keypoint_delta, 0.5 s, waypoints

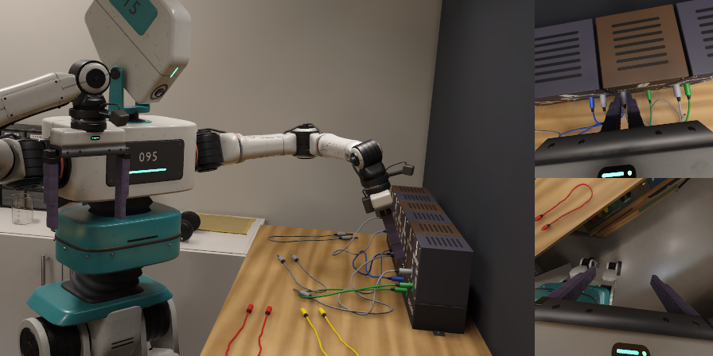R -317 308 1174, 0 100 0, -71 0 -70, 128. L 353 446 1532, 39 92 -4, -10 0 -99, 12. Base. Camera 552, 1 18 98, 100 -6 0

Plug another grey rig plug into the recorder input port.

R500500500 L498499500500500484503500514 B500500500
